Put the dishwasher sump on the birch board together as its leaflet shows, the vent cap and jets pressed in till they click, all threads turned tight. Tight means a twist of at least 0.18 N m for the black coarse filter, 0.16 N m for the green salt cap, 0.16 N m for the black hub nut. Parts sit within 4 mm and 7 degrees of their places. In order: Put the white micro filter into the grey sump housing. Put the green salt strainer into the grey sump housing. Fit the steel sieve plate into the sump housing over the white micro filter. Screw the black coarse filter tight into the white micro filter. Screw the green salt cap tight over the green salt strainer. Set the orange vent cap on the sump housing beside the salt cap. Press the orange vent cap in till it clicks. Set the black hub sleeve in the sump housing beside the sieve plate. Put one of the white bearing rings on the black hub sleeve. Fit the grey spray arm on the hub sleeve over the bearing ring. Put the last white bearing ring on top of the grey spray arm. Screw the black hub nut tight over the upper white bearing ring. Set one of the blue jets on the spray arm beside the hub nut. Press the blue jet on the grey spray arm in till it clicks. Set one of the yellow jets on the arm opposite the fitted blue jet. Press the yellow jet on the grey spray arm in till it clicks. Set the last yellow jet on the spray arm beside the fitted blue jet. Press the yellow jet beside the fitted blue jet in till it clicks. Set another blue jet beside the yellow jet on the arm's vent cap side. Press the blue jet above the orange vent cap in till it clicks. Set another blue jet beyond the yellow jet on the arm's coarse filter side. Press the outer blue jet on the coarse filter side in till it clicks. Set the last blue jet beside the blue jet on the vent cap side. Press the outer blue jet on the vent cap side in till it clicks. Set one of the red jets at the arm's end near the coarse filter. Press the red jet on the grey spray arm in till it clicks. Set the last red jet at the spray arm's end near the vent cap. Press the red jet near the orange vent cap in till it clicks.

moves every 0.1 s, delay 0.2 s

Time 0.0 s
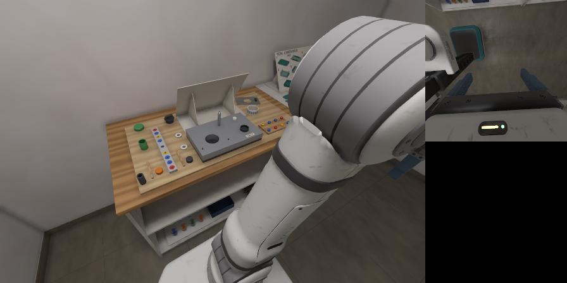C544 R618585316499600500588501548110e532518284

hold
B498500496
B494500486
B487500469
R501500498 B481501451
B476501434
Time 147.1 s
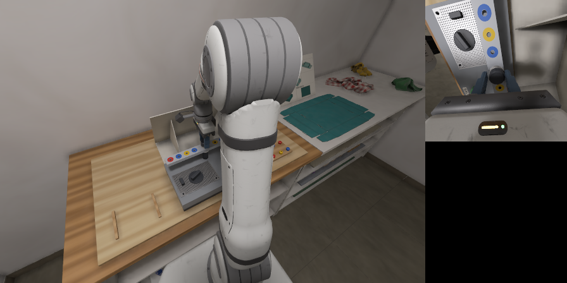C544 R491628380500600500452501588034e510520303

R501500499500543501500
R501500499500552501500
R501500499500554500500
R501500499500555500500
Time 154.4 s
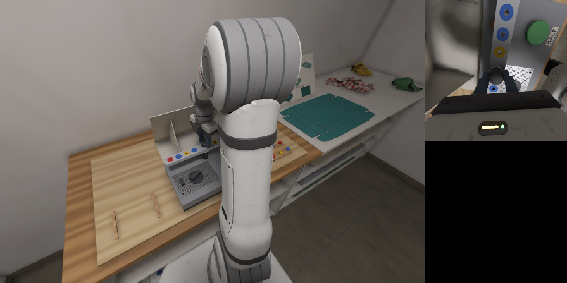C544 R492628380501600500560500420033e510520303

R498500498501554501500
R498500498501554501500
R498500499501554501500
R498500499501554501500
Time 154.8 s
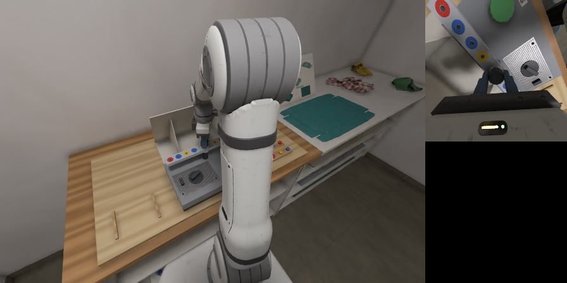C544 R492628380501600500485500401033e510520304

R498500499501553501500
R499500499501550501500
R499500500501532501500
R499500500500512500500
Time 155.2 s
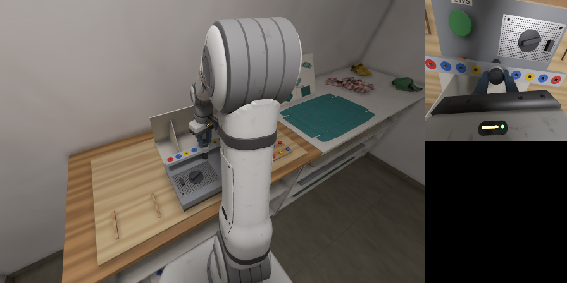C544 R492628380500600500420500440033e510520304

hold
hold
R499500500500501500510
R499500500500498500509
R499500500500479500500
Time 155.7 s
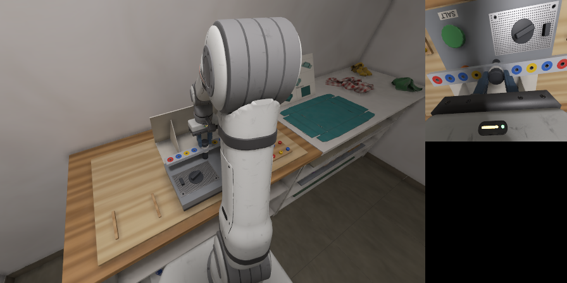C544 R492628380500600500410500457033e510520304

R499500500500458500500
R500499500500449500500
R500499500500447500500
R500500500500446500500
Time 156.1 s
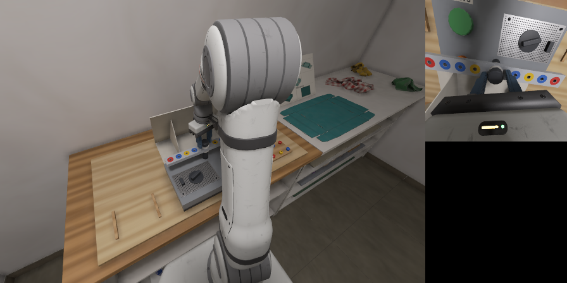C544 R491628380500600500442500418042e510520303

R501500500500446500500
R501500500500447499500
R500500500501447499500
R499500500500447500500
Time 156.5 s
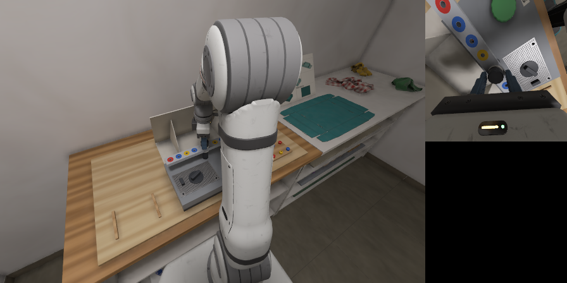C544 R492628380500600500518500402042e510520303

R500499500500447500500
R500500500500447499500
R500500499500446499500
R500500500500446500500
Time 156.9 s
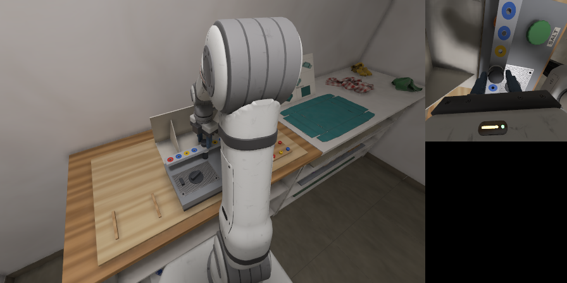C544 R491628380500600500583500444042e510520303

R501500500500447500500
R500500500500447499500
R500500500500447499500
R500500500500447499500
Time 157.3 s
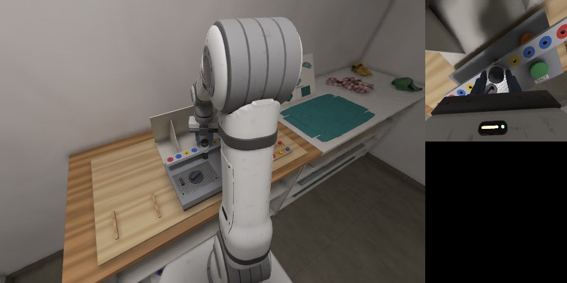C544 R492628380500600500599500511042e510520303

R500499500500447500500
R500499499500446500500
R500500500500446499500
R500500500500447499500
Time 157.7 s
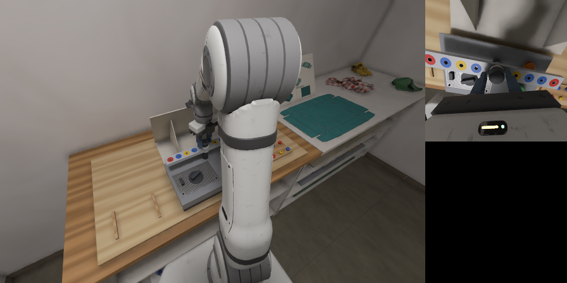C544 R492628380500600500554501584042e510520304

R500500500500447500500
R500500500500447500500
R500500500501450500480
R500500500500469500500
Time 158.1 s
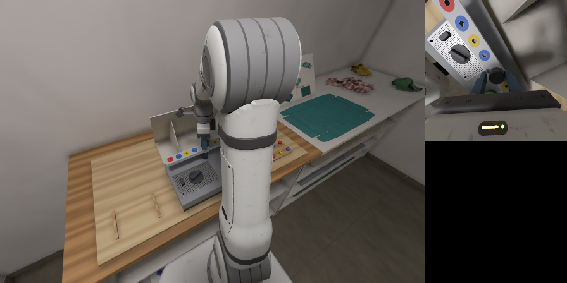C544 R492628380500600499477501597042e510520304

R501500500500493500500
R501500499500521500500
R501500499500543500500
R501500499500553500500
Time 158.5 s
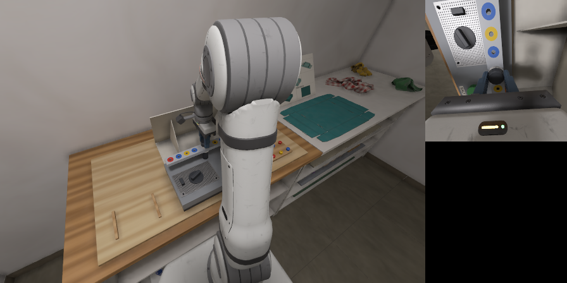C544 R492628380500600500457500590033e510520304

R501500499500555500500
R501500499500555501500
R501500498500555501500
R501500498500555501500
